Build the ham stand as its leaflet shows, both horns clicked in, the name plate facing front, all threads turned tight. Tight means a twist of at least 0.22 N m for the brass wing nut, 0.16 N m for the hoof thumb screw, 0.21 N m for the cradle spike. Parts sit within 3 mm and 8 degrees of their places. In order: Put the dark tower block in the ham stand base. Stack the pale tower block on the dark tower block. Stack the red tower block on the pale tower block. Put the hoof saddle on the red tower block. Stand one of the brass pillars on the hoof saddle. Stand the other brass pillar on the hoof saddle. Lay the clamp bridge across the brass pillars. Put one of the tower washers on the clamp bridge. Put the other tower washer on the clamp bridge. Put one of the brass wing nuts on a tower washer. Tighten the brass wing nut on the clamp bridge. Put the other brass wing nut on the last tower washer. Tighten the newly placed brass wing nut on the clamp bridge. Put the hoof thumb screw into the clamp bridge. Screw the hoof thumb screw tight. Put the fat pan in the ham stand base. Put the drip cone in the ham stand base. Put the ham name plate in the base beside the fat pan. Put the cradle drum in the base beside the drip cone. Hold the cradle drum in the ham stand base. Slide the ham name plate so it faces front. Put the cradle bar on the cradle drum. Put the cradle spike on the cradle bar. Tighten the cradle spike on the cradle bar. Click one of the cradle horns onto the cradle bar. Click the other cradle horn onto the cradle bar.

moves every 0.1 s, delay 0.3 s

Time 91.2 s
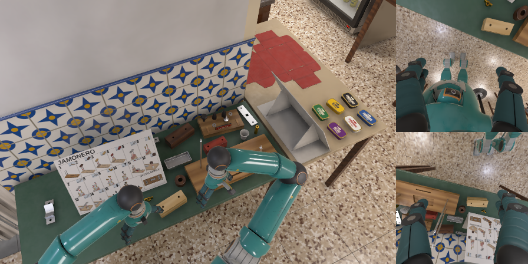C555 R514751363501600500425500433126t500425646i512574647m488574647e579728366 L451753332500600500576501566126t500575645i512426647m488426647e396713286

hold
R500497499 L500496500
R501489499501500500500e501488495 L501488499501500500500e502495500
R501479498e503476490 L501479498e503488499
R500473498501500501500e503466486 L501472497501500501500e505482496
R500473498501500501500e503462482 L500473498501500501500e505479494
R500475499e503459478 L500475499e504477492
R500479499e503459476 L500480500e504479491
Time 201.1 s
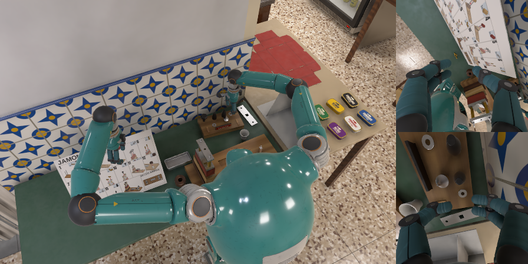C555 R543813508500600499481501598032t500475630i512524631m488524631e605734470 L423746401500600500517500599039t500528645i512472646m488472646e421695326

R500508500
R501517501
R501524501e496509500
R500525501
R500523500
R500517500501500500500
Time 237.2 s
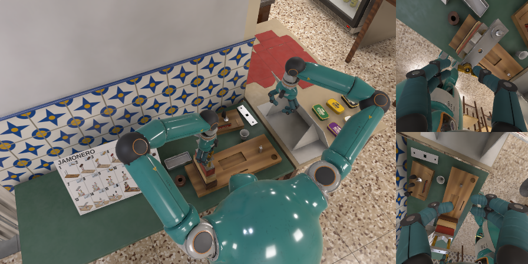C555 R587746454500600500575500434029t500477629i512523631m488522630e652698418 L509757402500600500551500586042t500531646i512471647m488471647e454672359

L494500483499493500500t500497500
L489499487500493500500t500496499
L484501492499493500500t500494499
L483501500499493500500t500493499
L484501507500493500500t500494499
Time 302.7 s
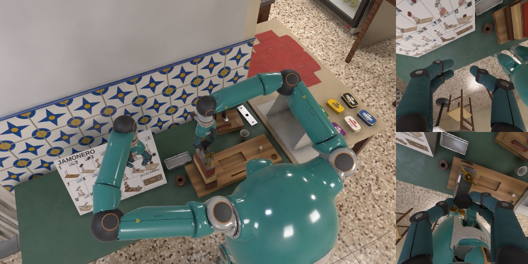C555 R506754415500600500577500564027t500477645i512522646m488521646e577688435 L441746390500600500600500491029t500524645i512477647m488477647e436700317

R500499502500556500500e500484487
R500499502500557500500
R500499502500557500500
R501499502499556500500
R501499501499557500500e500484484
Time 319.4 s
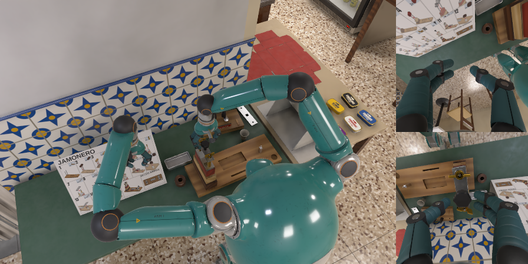C555 R506753416500600500406500466044t500469646i512530647m488530647e575664407 L441746391500600500600500491029t500524645i512477647m488477647e436700317

R505476502500499500500 L513514519500508500500t500517500i500484500m500483500
R521475511500496501500 L520523529500514500500t500519500i500481499m500481500
R539481521500493500500 L526529537500520500500
R551490528500491500500 L530533542500525500500
R556498531500490500500e553494528 L531534545501529500500i500497500
R558502532500488499500e557501532 L531535545501531500500
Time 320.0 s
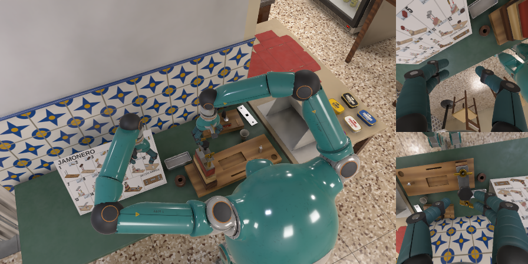C555 R510746417500600500407500464044t500469646i512530647m488530647e580661407 L446752398500600500598500480056t500537645i512464647m488464647e435700324

R558503531500487499500e558509533 L530535544501531500500e508509552
R557503530500487499500e559512528 L528538542501529500500
R558502531501487500500e560518525 L527541539501528500500
R558503531501487499500e559521520 L521551530500525500500
R557503531500487499500e557521512 L514557522500521500500
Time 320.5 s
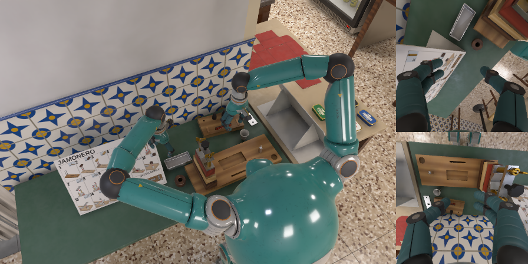C555 R539744433500600499416499446044t500469646i512530647m488530647e609659422 L462771421500600499575500433069t500544645i512457646m488457647e436704351

R557501530500487499500e552518503 L507556512501513500500
R557504530500487499500e549520500 L503556503
R556502530501487500500e550526499 L500541501
R556504530500488499500e546531500 L500531499
R555502529501490499500e540526494 L500515500
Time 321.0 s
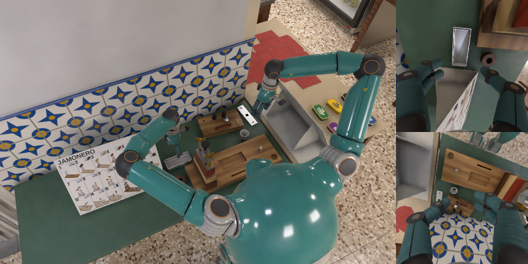C555 R570745450500600499432499427044t500469646i512530647m488530647e641669431 L472798435500600499542499409070t500544645i512457646m488457647e441717371

R550502527501492499500
R538501520501494500500
R526501514500496499500 L499500499
R513500508
hold
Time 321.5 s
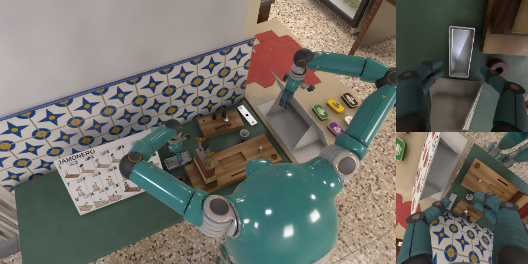C555 R599746466499600500448499415044t500469646i512530647m488530647e664683429 L472811436500600500541500409070t500544645i512457646m488457647e442723374

R500500500
hold
L500501501
L501507503500501500500
L502516505500502500500
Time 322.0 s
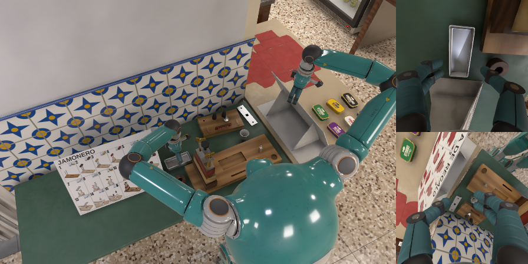C555 R606747470500600500451500413044t500469646i512530647m488530647e668686427 L472811436500600500542500409070t500544645i512457646m488457647e442723373

L502523504500502500500
L501526503
L501523502500501500500
L500517501
L500509500
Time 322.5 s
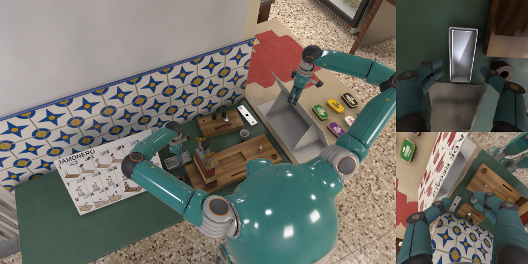C555 R606747470500600500451500413044t500469646i512530647m488530647e668686428 L473819437500600500539500408070t500544645i512457646m488457647e444729376

hold
L500500500
Lt500496500i500504500m500504500
Lt500488500i500512500m500512500
Li500512500m500512500
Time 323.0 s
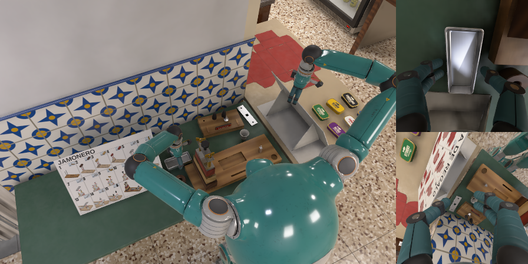C555 R606746470500600500451500413044t500469646i512530647m488530647e668686427 L473825438500600500539500408070t500544645i512457646m488457647e444732377

Lt500496500i500503500m500503500
Lt500489498i500508499m500508499
Lt500479495i500515497m500515497
Lt500474492i500520495m500520495
hold
Lt500474492i500522495m500522495
Lt500475492i500521495m500521495
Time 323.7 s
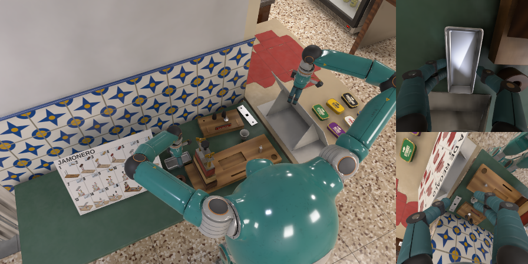C555 R606747470500600500451500413044t500469646i512530647m488530647e668686427 L473825438500600500539500408051t500534645i512466647m488466647e444732377

hold
Lt500476493i500520495m500520495
L501500500i500519496e503489505
Lt500477494m500520496e507480509
Le509477511
Le511477511
L500500500e512478512
Le513479512
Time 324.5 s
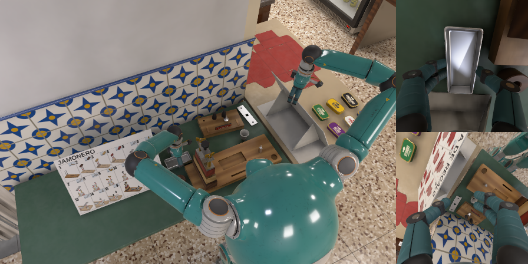C555 R606747470500600500451500413044t500469646i512530647m488530647e668686427 L473825438500600500539500408050t500533645i512466646m488466646e446728379

Le514481512
Le515482512
Le515484511
Lt500478494i500518496m500518496
hold
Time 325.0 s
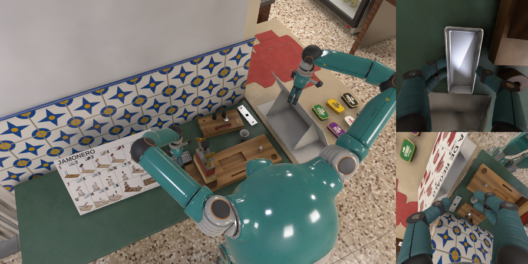C555 R606747470500600500451500413044t500469646i512530647m488530647e668686428 L473825438500600500539500408050t500533645i512466646m488466647e452716386

L500500500
hold
hold
L500489500
L501476500e493488489
L506462503
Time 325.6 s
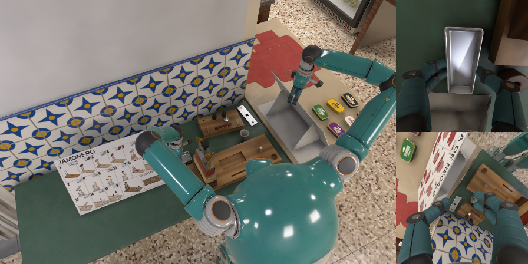C555 R606747470500600500451500413044t500469646i512530647m488530647e668686427 L473825438500600500539500408050t500533645i512466646m488466647e456713389

L514455507
L530463516
L544476523500500499500
L552491527500499499500e532499528
L554499528e538504531
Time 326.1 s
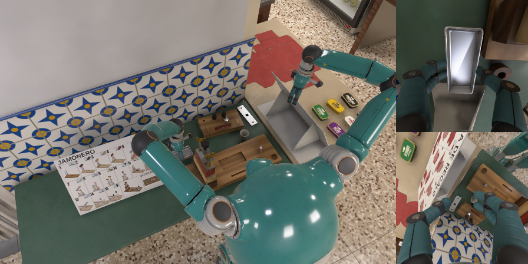C555 R606746470500600500451500413044t500469646i512530647m488530647e668686427 L475810439500600500539500408050t500533645i512466646m488466647e455705385

L554503527501499500500e539509529
L555502526501499500500e540511526
L557504515e539509521
L557504501500499500500e535502515
L549502480501499500500e525488506
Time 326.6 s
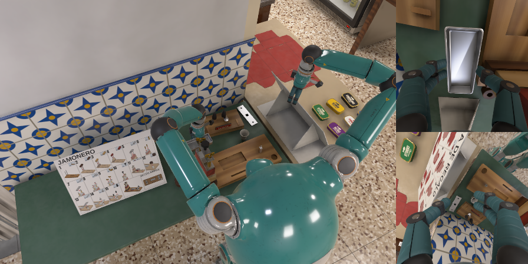C555 R606746470500600500451500413044t500469646i512530647m488530647e668686427 L502805453500600500540500408050t500533645i512466646m488466647e472705398

L538503460501499499500e516480499
L528503452e512476495
L521504455
L515508465
L509509478
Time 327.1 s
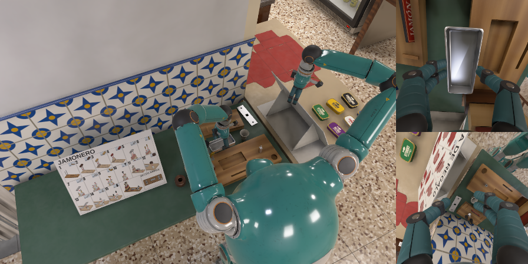C555 R606747470500600500451500413044t500469646i512530647m488530647e668686428 L529807448500600501542501409050t500533645i512466646m488466647e488703405

L504505490500499500500
hold
hold
L500500500
hold
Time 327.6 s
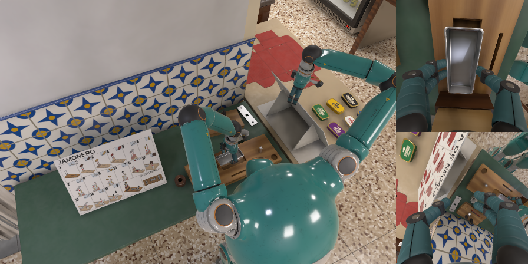C555 R606747470500600500451500413044t500469646i512530647m488530647e668686427 L536811432500600501543501410050t500533645i512466646m488466647e493697404

hold
L505501502497501500500
L509503504493501500500
L510506504492501500500
L508508503494501499500
L505507502
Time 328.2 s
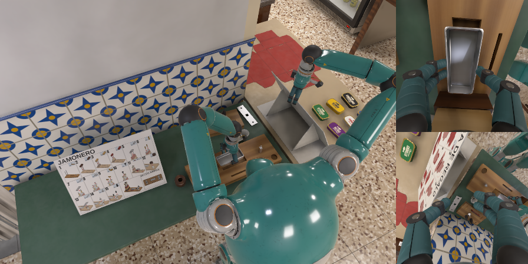C555 R606746470500600500451500413044t500469646i512530647m488530647e668686427 L536811432500600500543500410050t500533645i512466646m488466647e493698404

L502506501499500500500
L501504500
L500503500
L501502502
L501501504501500500500
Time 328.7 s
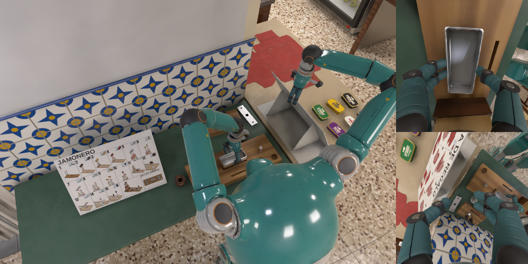C555 R606747470500600500451500413044t500469646i512530647m488530647e668686427 L540814433501600491541491409050t500533645i512466646m488466647e494706407

L501503502504500500500
L501504499507500499500
L500504496507500499500
L499504496505500499500
L499504497503500500500e506495500
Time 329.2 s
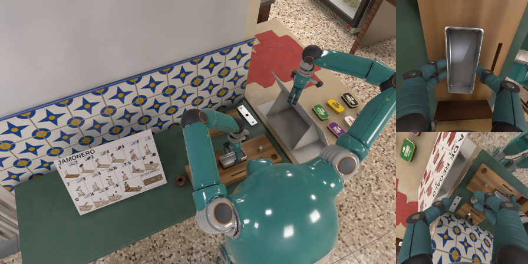C555 R606747470500600500451500413044t500469646i512530647m488530647e668686427 L540816435501600493541493409050t500533645i512466646m488466647e495706408

Le505498501
hold
hold
L499502499
L500502499
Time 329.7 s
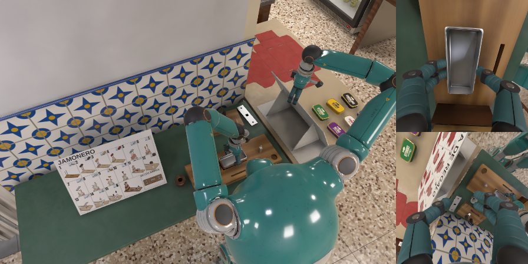C555 R606747470500600500451500413044t500469646i512530647m488530647e668686428 L540817434501600502541501409050t500533645i512466646m488466646e498702407

L501502499
L501502500
L501502501
L500502501
L499502501
L498502501
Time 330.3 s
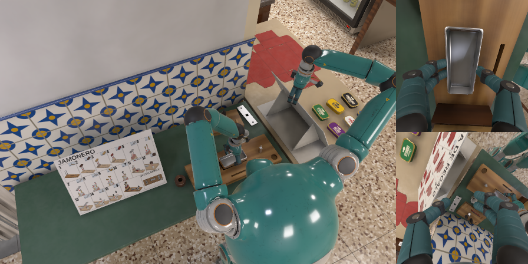C555 R606747470500600500451500413044t500469646i512530647m488530647e668686428 L540817434501600502541501409050t500533645i512466646m488466646e498702407

L497502500
L497502499
L497502498
L499502498
L500502498
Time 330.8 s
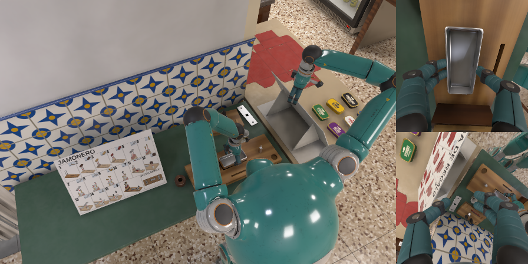C555 R606747470500600500451500413044t500469646i512530647m488530647e668686427 L540817434502600502541501409050t500534645i512466646m488466646e497702407

L501502497
L502501497
L502501498
L502500501
L503500501
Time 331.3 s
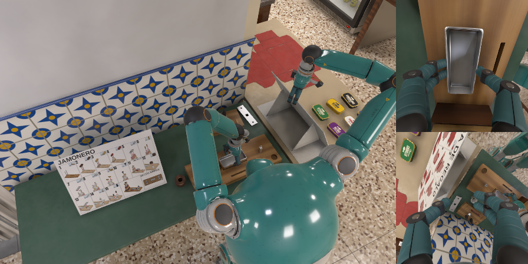C555 R606747470500600500451500413044t500469646i512530647m488530647e668686428 L540817433501600502541501409050t500533645i512466646m488466646e498702407

L501500501
L500500501
hold
L500500501
hold
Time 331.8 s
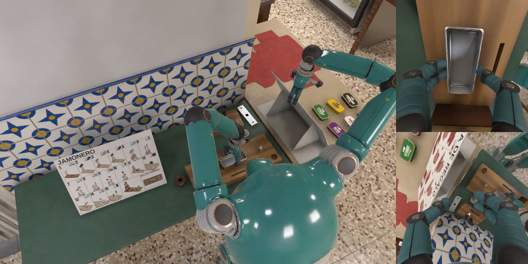C555 R606746470500600500451500413044t500469646i512530647m488530647e668686427 L540817433501600501541501409050t500534645i512466646m488466646e498702407

hold
L500504501
L500507500t500483496i500514498m500514498
L501506500t500494499i500505499m500505499
Lt500501500i500499500m500499500
Lt500502500i500498500m500498500
Lt500503500i500497500m500497500
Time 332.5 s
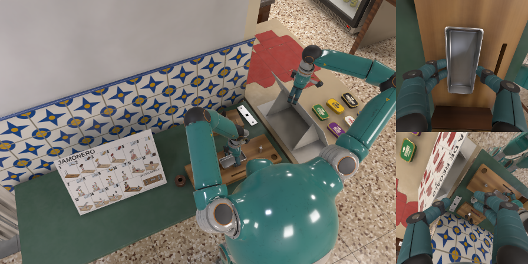C555 R606747470500600500451500413044t500469646i512530647m488530647e668686427 L540819433501600501541500409050t500534645i512466647m488466647e498704407

L500500500t500504500i500496500m500496500
Lt500507500i500494500m500493500
Lt500505500i500496500
Lm500497500
hold
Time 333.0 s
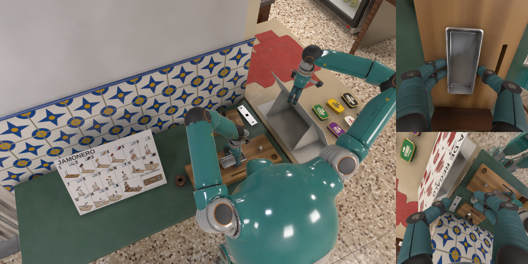C555 R606747470500600500451500413044t500469646i512530647m488530647e668686427 L540819433501600501541501409058t500538645i512462647m488463647e498704408

hold
L500499500
L500498500
L500498500
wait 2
R492510501500501500500t500496500i500504500m500503500 L500488500
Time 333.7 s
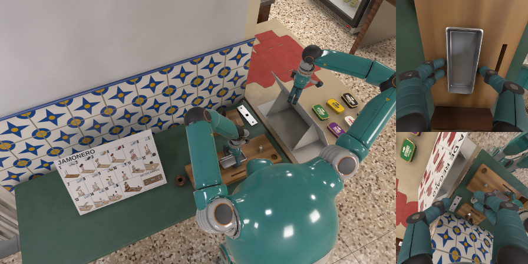C555 R606747470500600500451500413044t500469646i512530647m488530647e668686427 L540819433501600501541501409066t500542645i512459647m488458647e498704408

R482521502500503500500t500491500i500509500m500509500 L500474500
R473532504500505500500 L499458500e491472488
R466541505500507500500 L500448500e489467484
R461547505500508500500 L500441501e486466480
R459549505501509501500 L500438501e486467478
